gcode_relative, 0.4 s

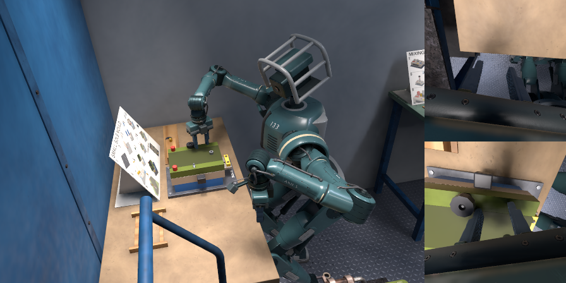R 419 -87 943, 1 0 -100, -91 -42 0, 44. L 255 416 984, 0 0 -100, -8 -100 0, 42. Base. Camera 405 1220 1818, -2 -83 -55, -99 8 -8

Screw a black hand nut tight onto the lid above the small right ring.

T1 G91 G1 X40.3 Y3.0 Z0.3
